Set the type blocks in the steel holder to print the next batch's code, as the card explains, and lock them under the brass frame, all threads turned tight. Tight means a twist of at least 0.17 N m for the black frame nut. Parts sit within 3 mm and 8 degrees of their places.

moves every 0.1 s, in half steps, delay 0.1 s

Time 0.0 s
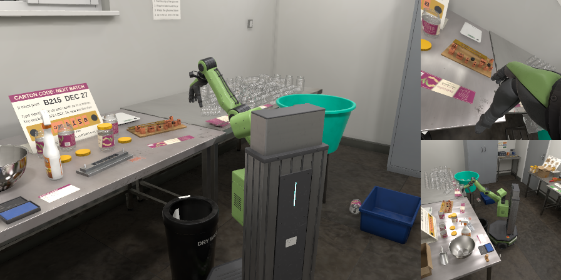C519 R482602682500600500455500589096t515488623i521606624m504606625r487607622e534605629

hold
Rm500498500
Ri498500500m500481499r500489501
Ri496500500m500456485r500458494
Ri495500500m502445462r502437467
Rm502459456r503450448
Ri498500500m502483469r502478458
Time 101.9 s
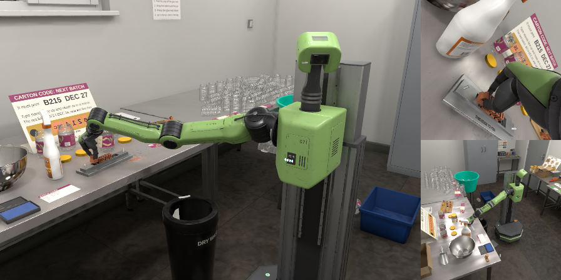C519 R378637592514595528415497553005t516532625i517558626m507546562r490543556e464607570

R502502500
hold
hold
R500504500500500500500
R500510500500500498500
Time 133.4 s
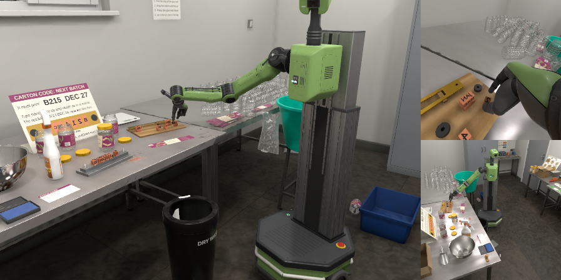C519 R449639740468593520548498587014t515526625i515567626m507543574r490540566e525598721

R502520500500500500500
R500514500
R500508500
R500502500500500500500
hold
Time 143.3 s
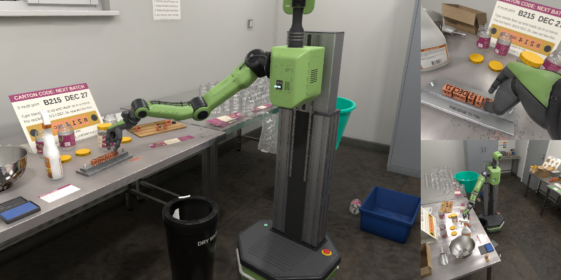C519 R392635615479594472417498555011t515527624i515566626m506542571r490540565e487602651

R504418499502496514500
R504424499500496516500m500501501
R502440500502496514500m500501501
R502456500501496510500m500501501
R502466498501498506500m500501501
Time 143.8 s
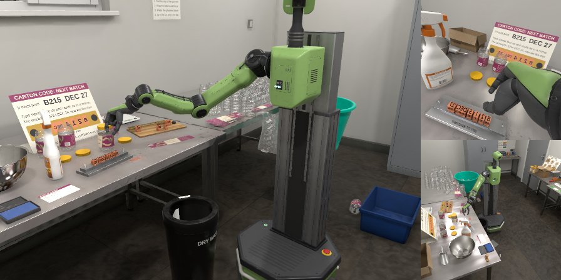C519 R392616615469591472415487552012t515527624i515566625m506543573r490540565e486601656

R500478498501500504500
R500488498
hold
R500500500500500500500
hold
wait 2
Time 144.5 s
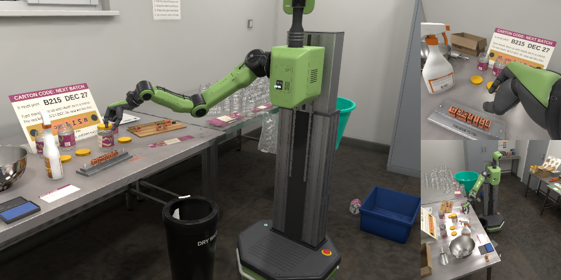C519 R392612615467590472415485551012t515527624i515566625m506544574r490540565e485600657

hold
R498502500
hold
R500500500
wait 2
Rt500496501i500506502m499500504
Rt500484503i501516503m499505523
Rt500471501i503527501m498528544
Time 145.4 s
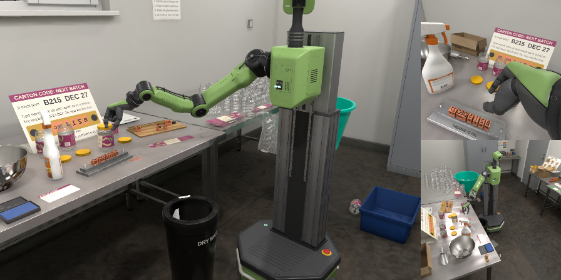C519 R392612615467590472415485551013t515527624i515567626m506544575r490540565e485600657

Rt500468498i507531498m498551544
Rt501476496i507523497m499552526
Ri506512497m503536507
Rm502517500
Rm502507499
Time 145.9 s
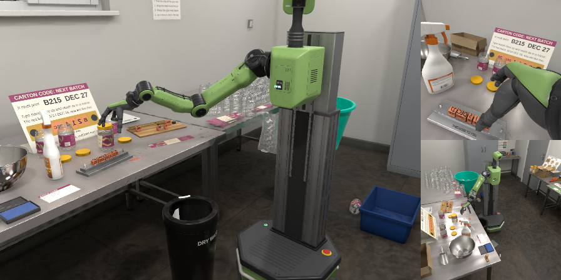C519 R392612615467590472415485551096t515490624i523604625m504599626r490540565e485600657

B500500499
B501500493
B502500481
B504500466
R500500502 B505500453
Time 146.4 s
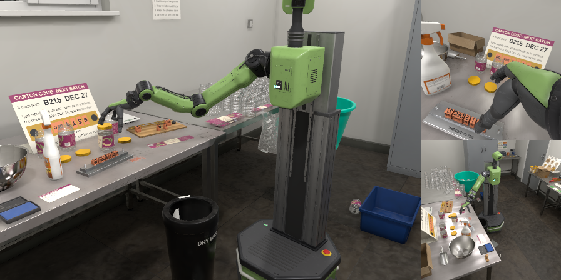C519 R391612619466590473417485553096t516488623i524606624m506606625r490540565e486600659

R501500504 B507500442
B508500434
B508499429
R500500500 B508499426
B508499427
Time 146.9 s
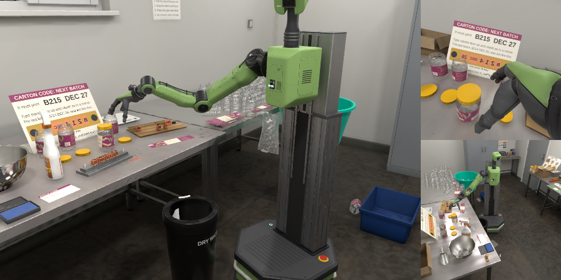C519 R389612663461590481430485570096t516488623i524606624m506606625r490540565e490600681

B508499431
R500498500500500500500 B507500439
B506500449
R500500498 B505500461
B503500474
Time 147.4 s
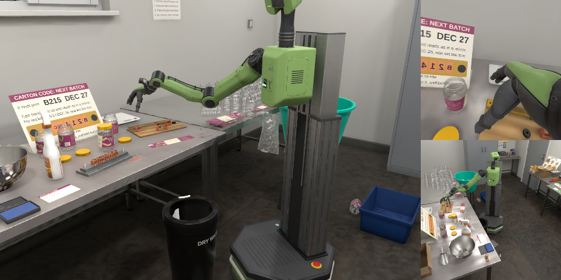C519 R398612710458590491449485585096t516488623i524606624m506606625r490540565e501600703

R500500498 B501500488
R501498496
hold
R500500500500500500500
hold
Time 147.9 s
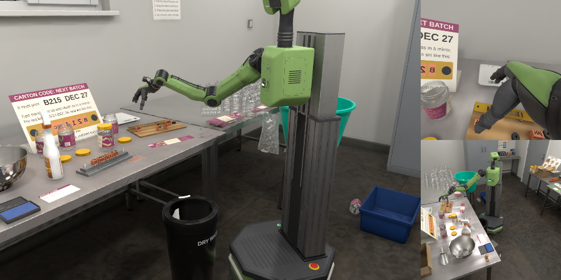C519 R401612718457590493453485587096t516488623i524606624m506606625r490540565e503600707

R500498500
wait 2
R500500500
hold
Rt499508501i500494501m500496500
R502508512503498494500t499516501i500484501m500488500
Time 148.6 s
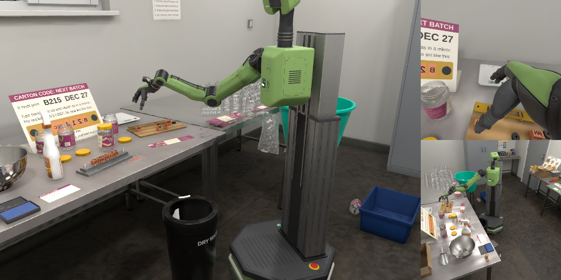C519 R401612718457590493453485587096t516488623i524606624m506606625r490540565e503600707

R504520528508498485500t500515501i500485501m500488500
R504532546511496474500t500513500i500488500m500488500
R507542558512494468500t500514500i500488500m500488500
R510544561510494466500t500514500i500488500m500488500
R516544560508494465500t500512500i500488500m500488500
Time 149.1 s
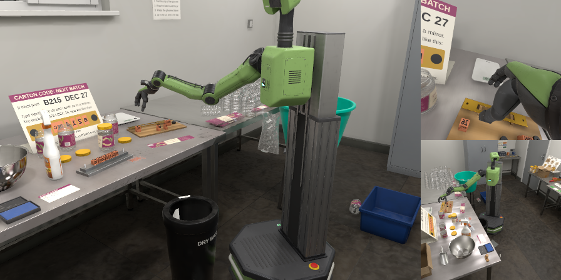C519 R403619727473596498448487585063t515509624i524585625m506589625r490540565e501597707

R517540552504494469500t500503500i500495500m500488500
R517532542503494475500t500502500i500496500m500495500
R514524530502496484500t500502500m500495500
R511518523500496488500i500497500m500499500
R507508511t500501500i500499500m500498500
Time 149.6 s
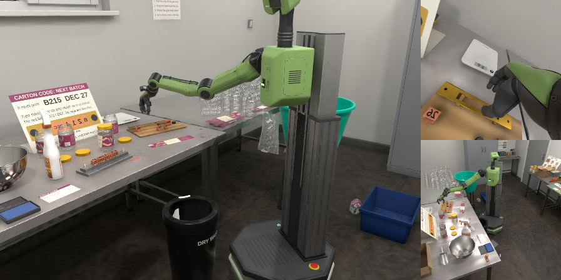C519 R407629740498600501442498581040t515519624i524574626m506575625r490540565e496590706

R504502503t500503500i500498500m500498500
Rt500501500i500501500m500499500
R500500500500500500500i500501500
Rt500499500i500501500
hold
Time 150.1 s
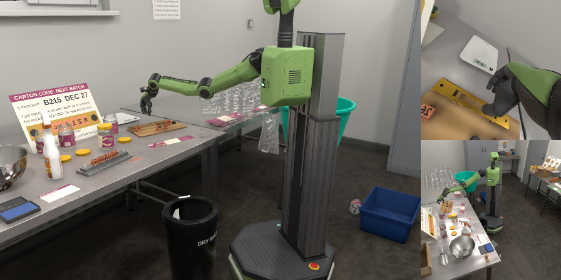C519 R408630741501600502441500581036t515522624i524573626m506572625r490540565e495589706

hold
R502516498502498500500
R502538498502494498500
R502548498
R500544498500498500500
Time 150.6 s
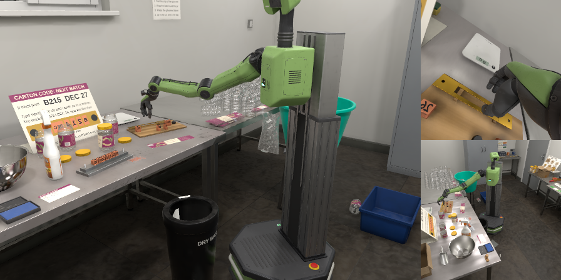C519 R408636741502600502439500579037t515521624i524573626m506573625r490540565e495590706

R500536498498500502500
R500526500
R500520500
R500516500
R500510500500500502500
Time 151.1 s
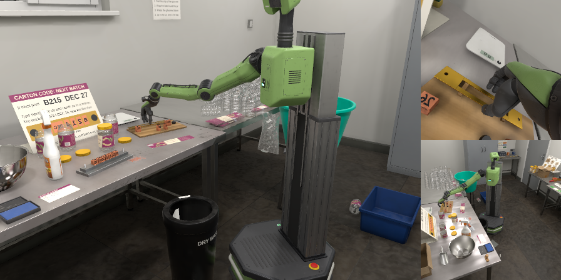C519 R408644741501600501438500579037t515521624i524573626m506573625r490540565e496591705

R500502500
R500500500500500500500
hold
hold
Rt500504500i500496500m500497500
R502498500t500505500i500494500m500495500
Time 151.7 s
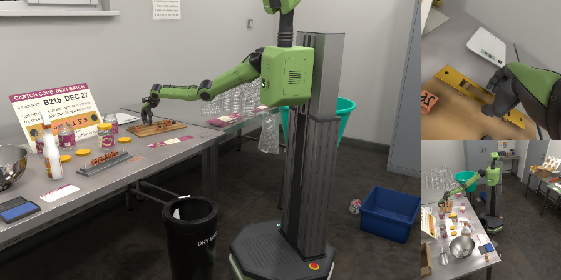C519 R408645741501600501438500579037t515521624i524573626m506573625r490540565e496591704

Rt500505500m500495500
Rt500505500i500494500m500495500
Rt500504500i500494500m500499500
Rt500504500i500494500m500501500
Rt500504500
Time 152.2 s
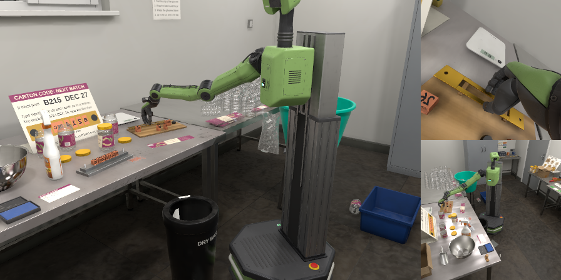C519 R408644741501600501439500579023t515528624i524565626m506567625r490540565e496592705

Rt500501499m500498499
Rt500508498i499494498m500494499r500500499
Rt501514496i498491497m500492498r500500497
Rt501510498i499493498m500496499
Rm500498499r500500497
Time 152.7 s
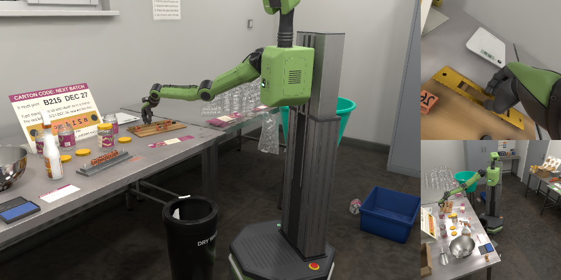C519 R408644741501600501439500579010t515535623i523559625m506563624r490540564e496592705

Rt500502500i500498500m500498500r500500497
Rt499496502i501499501m500498501r500500504
Rt499497502m500498502
Rt499499502i500498501m500498501
Rt500502501i500496501m500496501
Rt500504500i500496500m500495500
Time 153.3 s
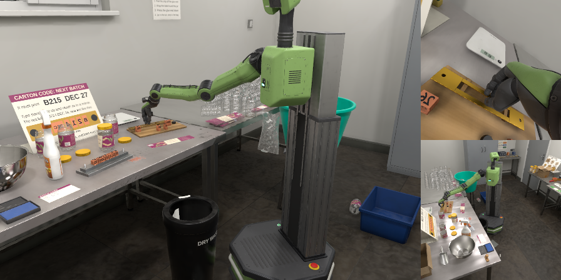C519 R408644741501600501439500579004t515537624i524555625m506559625r490540566e496592705

Rt500490500i501515501m500508500
Rt500482500i500523499m500517500
Rt500483500i500521499m500516500
Rt500489500i499513498
Ri500502500
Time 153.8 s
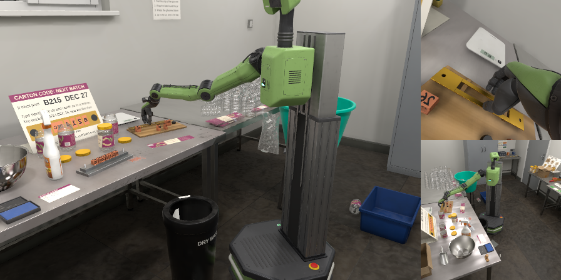C519 R408644741501600501439500579031t515525624i524572625m506570626r490540566e496592705

Rt500499500
Ri500498501
hold
R502498498i500499500
R503496494502498498500
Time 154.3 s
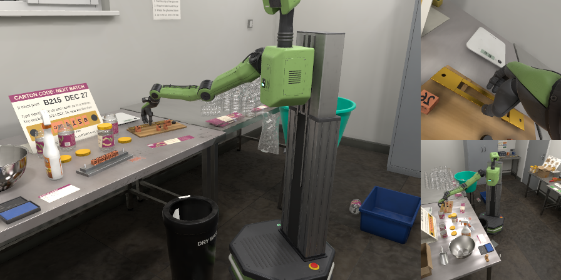C519 R408644741501600501439500579037t515521624i524573625m506573625r490540566e496592704

R503498492502496498500
hold
hold
R500502500
R500504500
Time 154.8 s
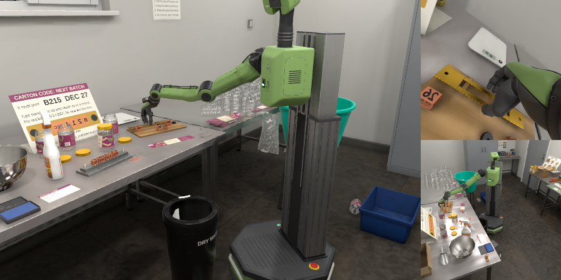C519 R409644740502600502437500578037t515521624i524573625m506573625r490540566e497593705

R500504500
R500502500
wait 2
Rt500505500i500495500m500495500
hold
Rt500505500i500495500m500495500
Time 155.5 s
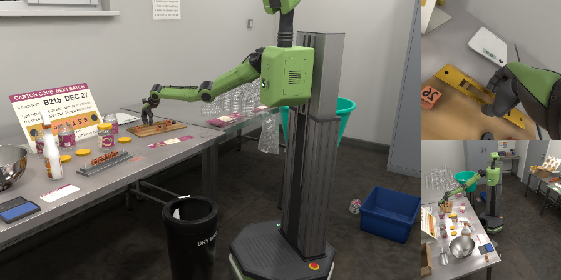C519 R409645740502600502437500578035t515522624i524572625m506572625r490540566e496593704

Rt500499500i500495500
Rt500504499i499498500m500498499r500500499
Rt500509498i499496499m500495498r500500498
Rt501510498r500500497
Rt501508498i500496499m500495499r500500497
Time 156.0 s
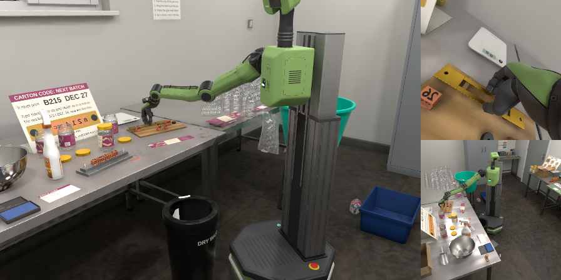C519 R409645740502600502437500578024t515528624i523566625m506567625r490540565e496593704

Rt501508498r500500497
Rt501509498i500497499m500494498r500500497
Rt501510497i499496499r500500497
Rt501512497m499493498
R500498498t501513497i499495499r500501498
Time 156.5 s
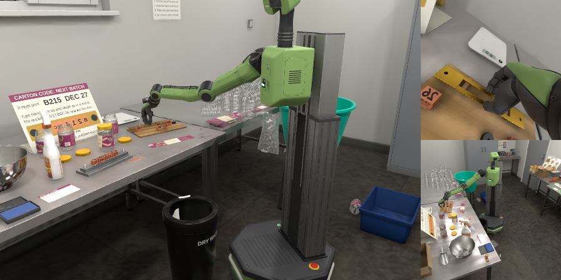C519 R409645740502600502437500578022t515529624i523565625m507567625r490540560e497593704

R500496498t501514496m499492497r500501498
R500492500
R500484500i500494498r500501498
R500478500502500500500
R500472500
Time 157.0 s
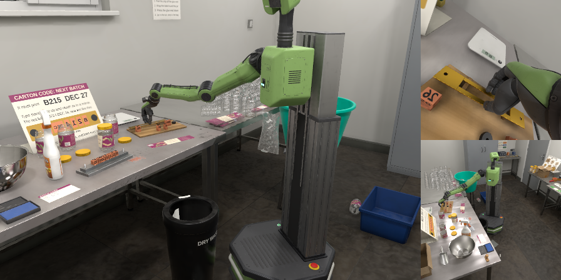C519 R409643740502600502437500578021t514529624i523564625m506567625r490542557e497593705

R500466500502500498500r500501499
R507456507502504498500
R518448518504512499500
R534444532506520501500
R550442546509526505500
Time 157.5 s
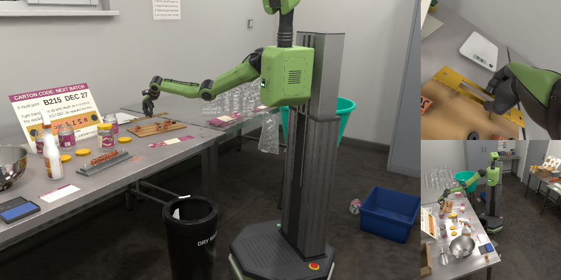C519 R411632743503600505442498581021t514529624i523564625m506567625r490543556e498592707

R559442551511530507500
R561444553513532508500
R559446551513530508500
R557448549513528508500
R550454544513526508500
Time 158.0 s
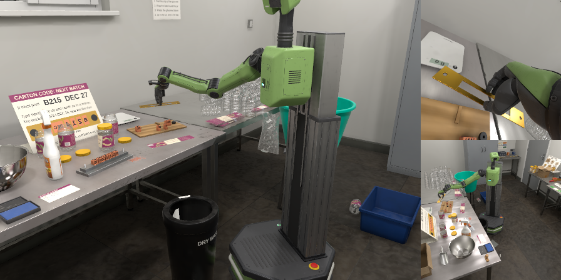C519 R426617757498599516467485593021t514529624i523564625m506567625r490543556e507592720

R541462535511520507500
R529470524509514505500
R522478517506510503500
R515488510504508501500
R507494505
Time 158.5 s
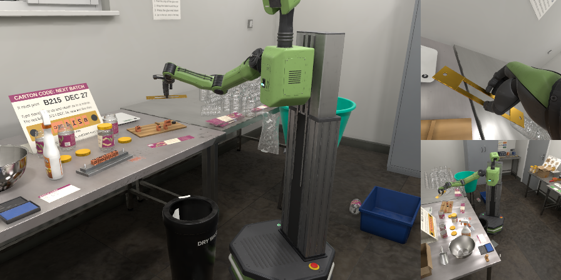C519 R435609765496597524482475595021t514529624i523564625m506567625r490543556e513588728

hold
hold
hold
B500500502
B500500510
B500500521
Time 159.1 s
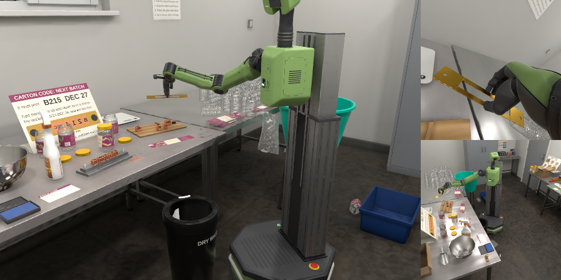C519 R435609765496597525483475595021t514529624i523564625m506567625r490543556e514588729

R499498496 B500500533
B500500543
R499498496 B501500553
B501500561
R499498496 B500500567
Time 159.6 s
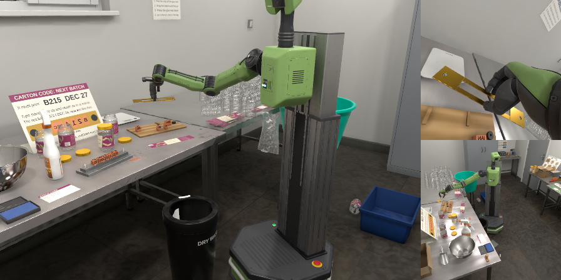C519 R416609740492597523469475592021t514529624i523564625m506567625r490543556e502588718

B500500572
R502496498500500500500 B501500577
B501500580
B500500580
B500500579
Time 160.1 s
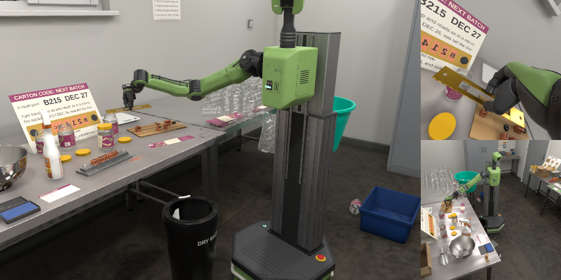C519 R393609687486597520444475579021t514529624i523564625m506567625r490543556e482588690

B501500577
B501500573
B500500567
B500500560
B500500552
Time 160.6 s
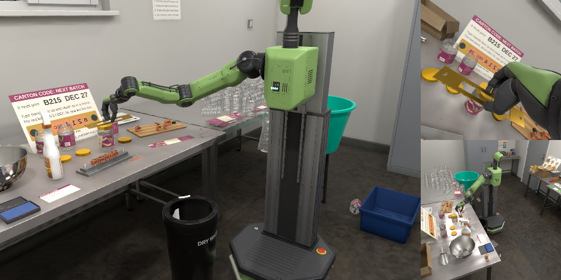C519 R386609632481597516425475561021t514529624i523564625m506567625r490543556e470588658

R500498502 B501500542
B501500532
B500500522
R500498502 B500500511
R501498504
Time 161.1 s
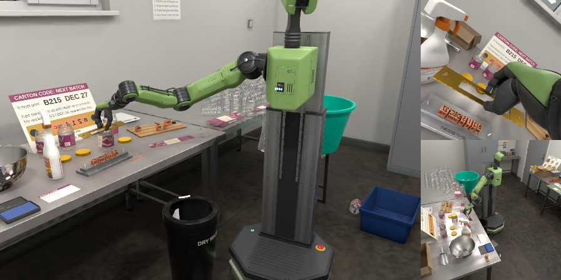C519 R387609606479597513418475551021t514529624i523564625m506567625r490543556e468588640

hold
hold
hold
hold
R502500500
R500512500500500500500e500512500
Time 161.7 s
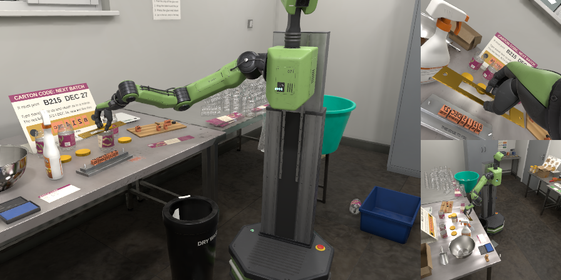C519 R387609606479597513418475551021t514529624i523564625m506567625r490543556e467588640

R500528500e500530500
R502542500e500542500
R500548500e500544502
R500546500e500542502
R502536500e500540500
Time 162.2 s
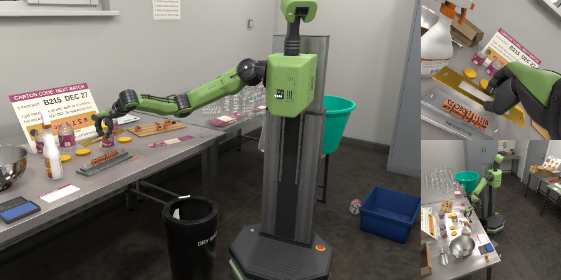C519 R387619606479597513418475551021t514529624i523564625m506567625r490543556e468596640

R502518500e498530498
hold
hold
hold
hold
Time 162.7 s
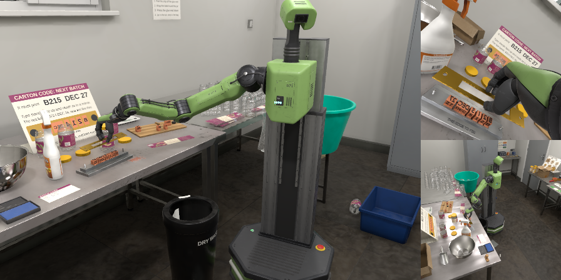C519 R387623606479597513418475551021t514529624i523564625m506567625r490543556e467602640

R500504500
R500516500500500498500
R500530500499500494500
R500534500499502494500
R500532500499502494500
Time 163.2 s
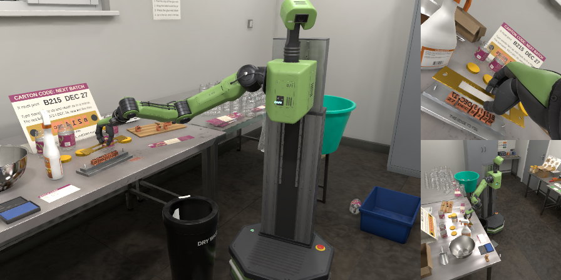C519 R387627606482597513417477552021t514529624i523564625m506567625r490543556e468603639

R502526500
R500520500500500498500
R500510500500500498500
hold
hold
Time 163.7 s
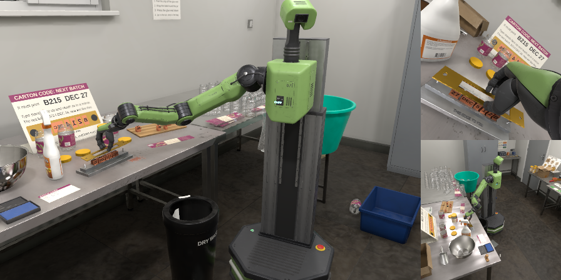C519 R387633606485598513417480552021t514529624i523564625m506567625r490543556e469605638

hold
hold
hold
R502496498
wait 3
R502500484495500495500
R502500466492500487500
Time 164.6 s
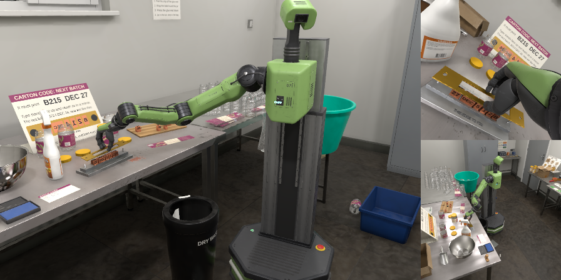C519 R387633606485598513417480552021t514529624i523564625m506567625r490543556e469605637

R500500452488498481500
R499500444485498478500
R500500439485496476500
R503498441485494476500
R504498449488494481500
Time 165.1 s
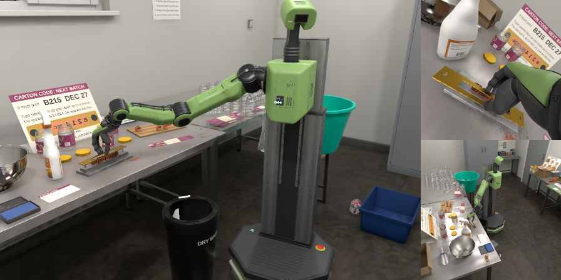C519 R388633593503600502415501552021t514529624i523564625m506567625r490543556e468600622

R503496459490494487500
R502498469493494491500
R501498476495494495500
R502498486
R501498494
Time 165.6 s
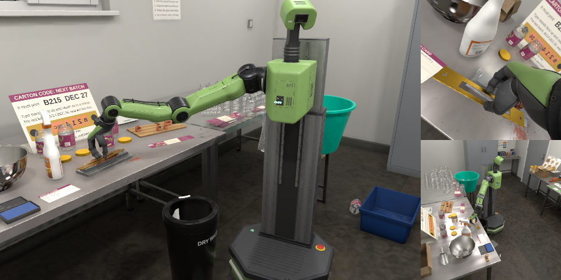C519 R389633582515599494413516546021t514529624i523564625m506567625r490543556e467593612

R500498500500500500500
hold
hold
B500500499
B499500489
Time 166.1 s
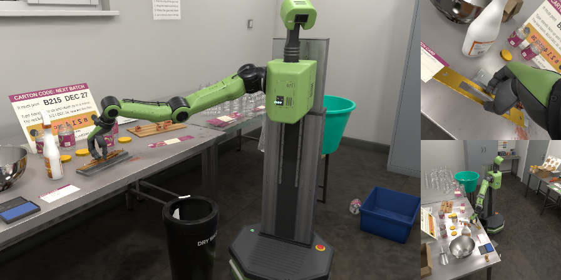C519 R389633581516599494413516546021t514529624i523564625m506567625r490543556e467593611

B498500473
R499498504 B497500460
B497500461
B498500474
hold
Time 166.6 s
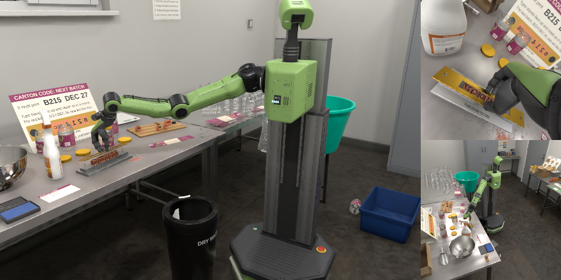C519 R385633605515599492418517555021t514529624i523564625m506567625r490543556e466593624

R503498494500500500500
hold
hold
hold
hold
